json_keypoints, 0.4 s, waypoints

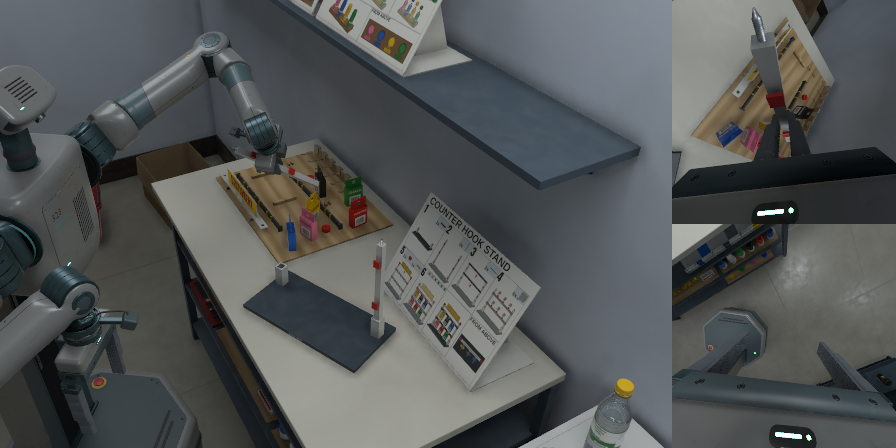R 353 -409 1014, 0 0 -100, 0 -100 0, 128. L 512 446 994, 0 61 -79, 8 79 61, 15. Base. Camera 876 -1140 1999, -10 80 -60, 99 12 0
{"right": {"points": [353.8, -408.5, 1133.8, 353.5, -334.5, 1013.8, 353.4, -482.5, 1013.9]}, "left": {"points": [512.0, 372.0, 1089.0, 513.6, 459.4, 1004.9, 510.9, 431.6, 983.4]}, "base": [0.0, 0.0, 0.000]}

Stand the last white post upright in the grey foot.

{"right": {"points": [353.6, -408.7, 1133.8, 353.5, -334.8, 1013.7, 353.4, -482.8, 1013.8]}, "left": {"points": [513.3, 309.0, 1112.2, 530.7, 388.8, 1023.7, 519.7, 376.1, 1012.4]}}
